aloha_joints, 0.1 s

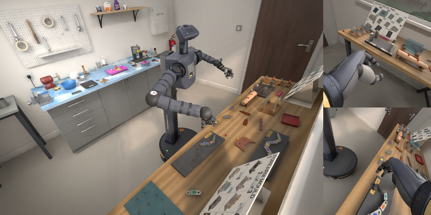R joints 56 86 -71 106 122 -68 -70, 371 -356 85, -14 2 -99, 15 99 0, 22, tips 15 21 124, 15 72 125, 6 43 73, -10 40 64, -21 40 59. L joints 99 124 -125 115 138 -20 -8, 359 459 101, 39 -69 -61, -86 -50 1, 15, tips 15 -26 124, 15 -68 126, 7 -43 74, -10 -40 66, -21 -39 60. Torso joints 730. Base. Camera 601 -1179 824, -47 68 -56, 85 52 -9
[1.719, 2.156, -2.175, 2.003, 2.405, -0.341, -0.146, 0.16, 0.015, -0.026, 0.124, 0.015, -0.068, 0.126, 0.007, -0.043, 0.074, -0.010, -0.040, 0.066, -0.021, -0.039, 0.060, 0.979, 1.503, -1.242, 1.856, 2.132, -1.181, -1.229, 0.23, 0.015, 0.021, 0.124, 0.015, 0.072, 0.125, 0.006, 0.043, 0.073, -0.010, 0.040, 0.064, -0.021, 0.040, 0.059, 0.730, 0.000, 0.000, 0.000]

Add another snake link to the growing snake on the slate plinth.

[1.719, 2.156, -2.175, 2.003, 2.405, -0.341, -0.146, 0.16, 0.015, -0.026, 0.124, 0.015, -0.068, 0.126, 0.007, -0.043, 0.073, -0.010, -0.040, 0.066, -0.022, -0.039, 0.059, 0.963, 1.529, -1.243, 1.964, 2.093, -1.019, -0.938, 0.23, 0.015, 0.021, 0.124, 0.015, 0.072, 0.125, 0.006, 0.043, 0.074, -0.010, 0.040, 0.065, -0.021, 0.040, 0.059, 0.730, 0.000, 0.000, 0.000]
